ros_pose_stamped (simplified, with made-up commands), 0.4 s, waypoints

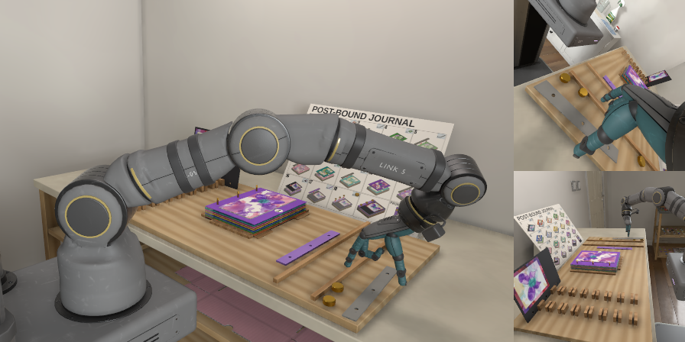R 395 -312 885, 0 0 -100, -8 100 0, 60, tips 12 -10 103, 13 89 104, 5 36 63. Base. Camera -270 -573 1254, 75 60 -28, 64 -77 5
pose: {position: {x: 0.3948, y: -0.3120, z: 0.8851}, orientation: {x: -0.042, y: 0.999, z: 0.000, w: 0.002}}
gripper: {position: 0.0602}
thumb: {thumb_x: 0.0123, thumb_y: -0.0103, thumb_z: 0.1031}
index: {index_x: 0.0129, index_y: 0.0886, index_z: 0.1038}
middle: {middle_x: 0.0050, middle_y: 0.0363, middle_z: 0.0629}
base: {forward: 0.0000, left: 0.0000, turn_left: 0.000}

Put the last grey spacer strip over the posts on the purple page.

pose: {position: {x: 0.3973, y: -0.3150, z: 0.8731}, orientation: {x: -0.042, y: 0.999, z: 0.000, w: 0.001}}
gripper: {position: 0.0404}
thumb: {thumb_x: 0.0135, thumb_y: 0.0034, thumb_z: 0.0983}
index: {index_x: 0.0130, index_y: 0.0721, index_z: 0.0940}
middle: {middle_x: 0.0054, middle_y: 0.0362, middle_z: 0.0630}
base: {forward: 0.0001, left: -0.0006, turn_left: 0.000}
